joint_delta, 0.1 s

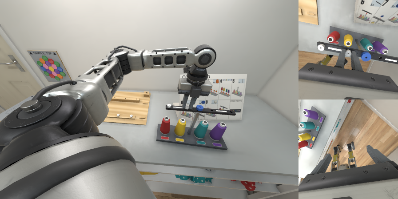R joints 126 42 -98 107 -60 98 -114, 374 -152 364, 0 0 -100, 0 -100 0, 110. L joints 92 48 -84 103 93 -97 96, 444 208 226, 0 0 -100, 66 -75 0, 19. Torso joints 416. Base. Head 49 38. Camera 96 66 522, 51 60 -62, 76 -65 0

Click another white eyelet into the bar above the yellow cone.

L499500500501499501500510 B500500500
